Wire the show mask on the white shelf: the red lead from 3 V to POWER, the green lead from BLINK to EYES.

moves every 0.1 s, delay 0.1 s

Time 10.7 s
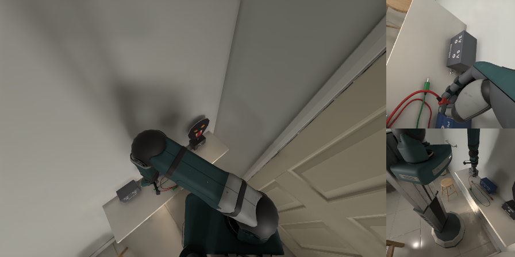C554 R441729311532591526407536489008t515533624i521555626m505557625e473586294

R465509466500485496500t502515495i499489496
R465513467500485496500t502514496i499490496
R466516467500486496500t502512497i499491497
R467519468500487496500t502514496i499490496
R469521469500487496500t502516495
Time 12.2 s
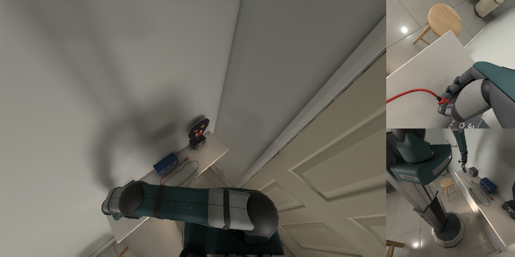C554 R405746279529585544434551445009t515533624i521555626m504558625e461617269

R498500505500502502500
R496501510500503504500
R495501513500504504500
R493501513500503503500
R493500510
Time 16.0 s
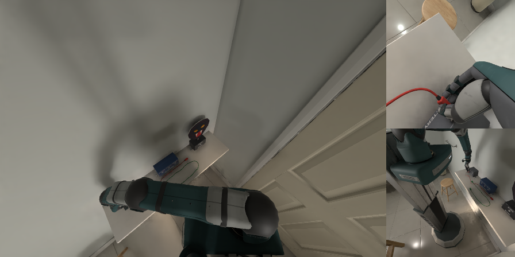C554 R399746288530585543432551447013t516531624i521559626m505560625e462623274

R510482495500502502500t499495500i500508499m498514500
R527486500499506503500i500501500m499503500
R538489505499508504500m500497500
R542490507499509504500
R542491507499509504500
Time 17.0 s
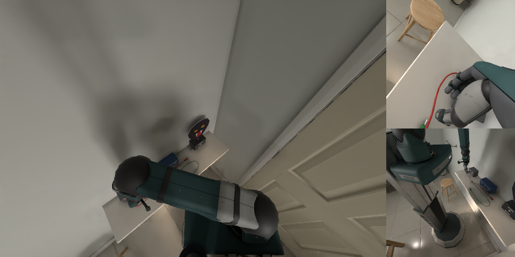C554 R428734290527589536416540463033t515523624i521571626m504571625e466591279

R542494515499512504500
R541495518499513504500
R539497522499515504500
R537498526500516504500
R535500530500517505500
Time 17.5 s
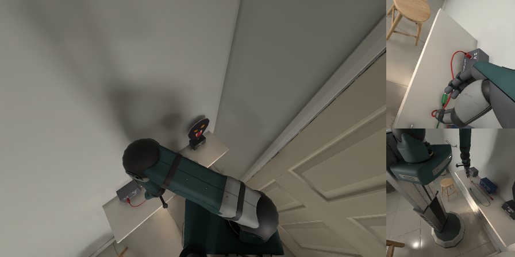C554 R452730298527592527406532486033t515523624i521571626m504571625e472584289

R532501533500518505500
R530502535500518504500
R528503538500518504500
R525505540501519505500
R521506541501519505500
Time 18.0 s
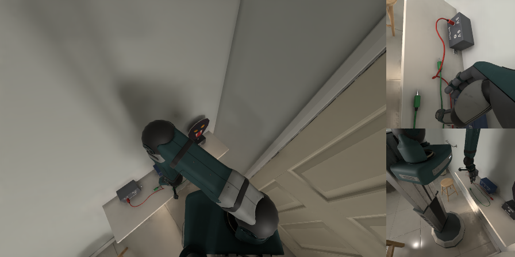C554 R468731314527595518404523518033t515523624i521571626m504571625e480585305

R519507542501518505500
R518508543502517505500
R516507543502516505500
R516508542502516505500
R516508542502515505500
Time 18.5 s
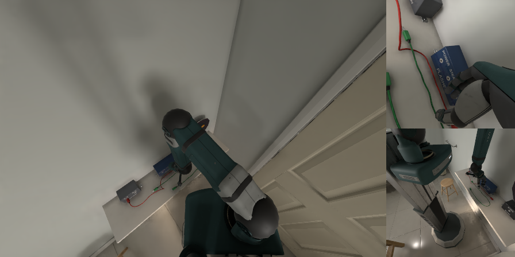C554 R477735336522597511414514549033t515523624i521571626m504571625e491591321

R516508541502514505500
R514506537502513505500
R513506532502512505500
R511504526502511505500
R508503520502509505500
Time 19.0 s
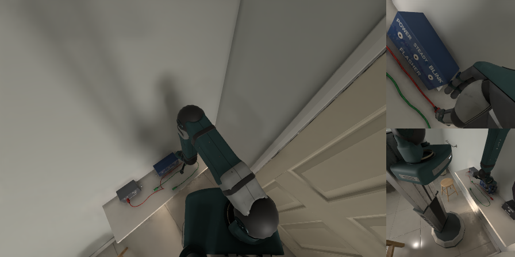C554 R483739354516598509427506568032t515523624i521569625m504571625e501597331

R505502511502505503500
hold
hold
hold
R502509501t500503499i500497499
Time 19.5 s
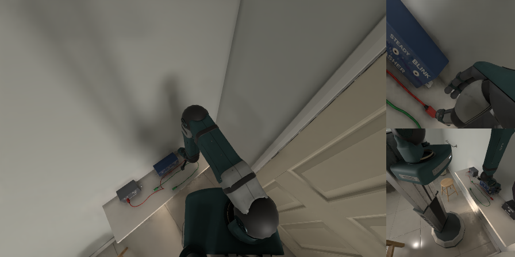C554 R486740361511599510434500576033t515523624i521570626m504571625e504599333

R503519502500501500500t501515496i499490497m500496499
R503527502t500505499i500496499m500499500
R503529503500501500500t501515496i500491498m500495499
R503523502t500498501i500502501m500500501
R503515501t501510498i500494499m500495499
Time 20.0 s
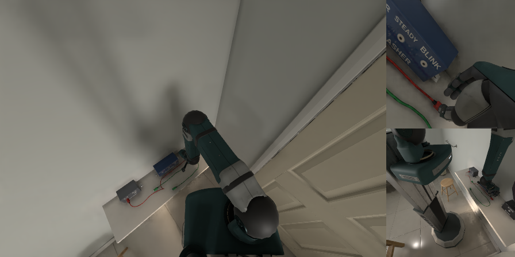C554 R487750362511599509435500576018t516533622i521563624m504568624e504609335

R502508500t500496502i500502501m500500501
Rt499491503i500505502
Rt499488503i500507502
Rt499493501
Rt500504500i500500501m500497500
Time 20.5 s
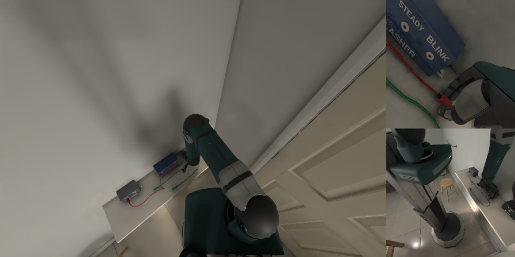C554 R487754363512599510436500577022t515528624i521563625m504567625e504614335

Rt500507500i500497501m500495500
R499501499i500496500m500495500
Rt500505500i500494500m500495500
Rt500505500i500494500m500495500
Rt500505500i500494500m500495500
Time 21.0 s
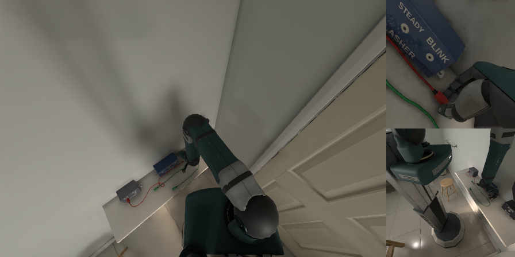C554 R487754362511599510436500576014t515532625i521562626m504562625e504614335

Rt500501500i500497499m500495500
R501502499t500500499m500495500
R501501499m500495500
R501493498t501505499i500496499m500500499
R501482496t501512497i500492498m500500499
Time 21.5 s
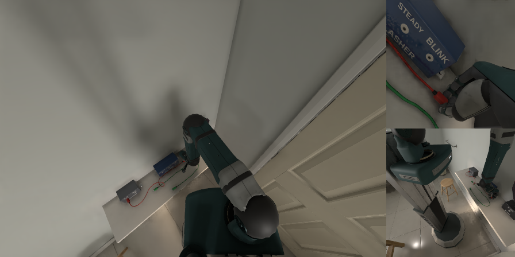C554 R487754362511599510436500576008t515533625i521559626m504554626e504613335

R500479493499496497500t502517495i500489497m500498498
R499483488499492494500t502517494i499487495m500496498
R499486483499490493500
R499487480498489493500
R499486478498488492500
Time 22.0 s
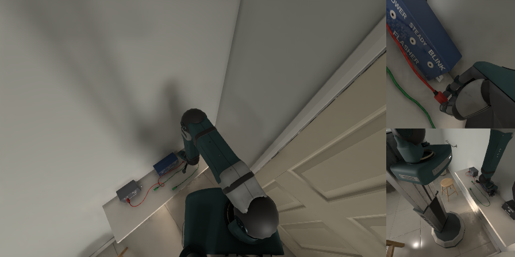C554 R487745357517598510428505570004t514537624i521559626m504553624e503603333

R499486477498487492500t503515495
R499487477498487493500
R499487477499487493500
R497487476499486493500
R496489475498486493500
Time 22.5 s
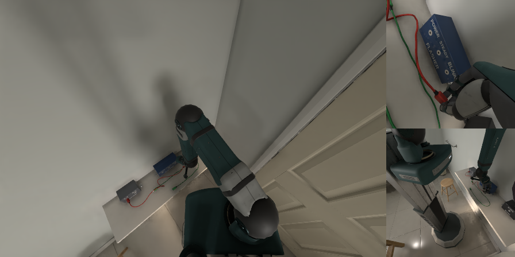C554 R487739347527596512417516553004t514537624i521559626m504553624e498594328

R493491475498485493500
R490493476498484493500
R487497476499483493500
R485500477499482494500
R483503478499482494500
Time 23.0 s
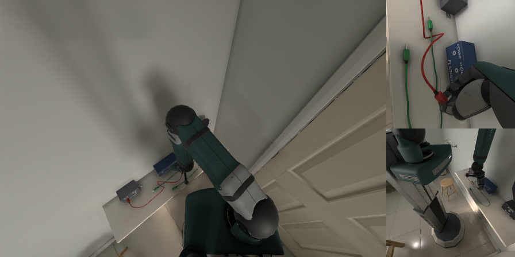C554 R484734334535592519408529527004t514537624i521559626m504553624e492588320

R481505480499482494500
R479507482499483494500
R478508484499483494500
R478509486499483494500
R478511488499483494500
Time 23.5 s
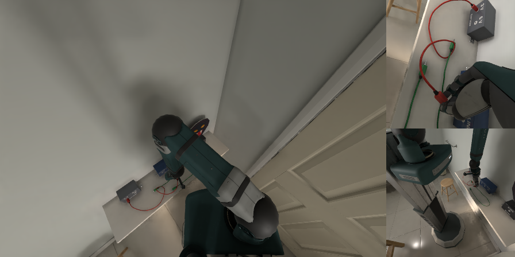C554 R474736324537588531409541493004t514537624i521559626m504553624e482589311

R477511491499484494500
R477511494499486494500
R479511496499487495500
R481510498499487495500
R484509498499487495500t504515495
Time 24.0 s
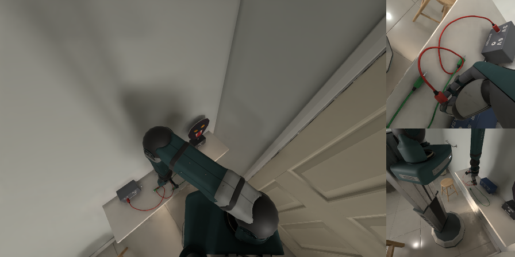C554 R463742320536584539419549469004t514537624i521559626m504553624e476596305

R486508499499487495500
R489507499499488495500
R491505500499489495500
R495503500499493497500
R498500500500497499500
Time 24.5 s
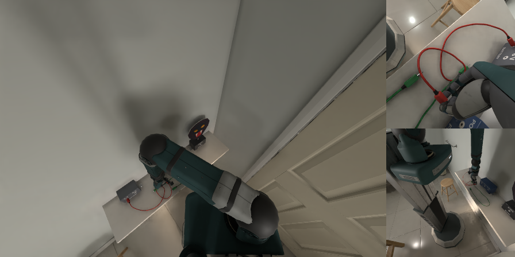C554 R455746320534581547435556449004t514537624i521559626m504553624e473601302

hold
R500500499
hold
R500500500
R501499501500502501500
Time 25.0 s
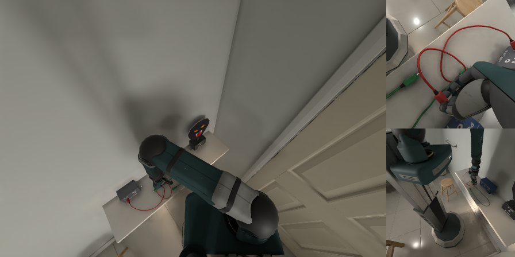C554 R455747320534581548437557447004t514537624i521559626m504553624e472602302

R503499501501507503500
R505499502501512505500
R507499503501514506500
R508499504501514506500
R510499505501514506500
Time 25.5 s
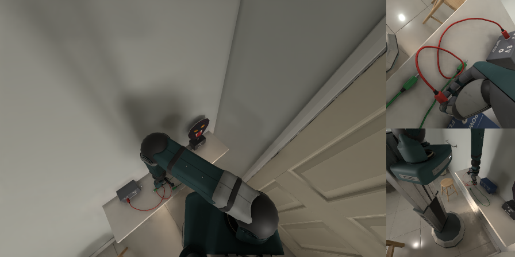C554 R457746321535583543425552460004t514537624i521559626m504553624e473601303

R511499505501515507500
R512499506501516507500
R514499506501516507500
R516499506500515507500
R517499507500516507500
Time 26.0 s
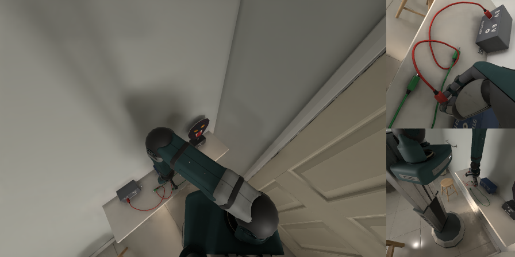C554 R463746323536587534411542485004t515537624i521559626m504553624e477599308

R517499508500516507500
R518499509500517507500
R519500509500517507500
R518501509501516508500
R518502509501516508500
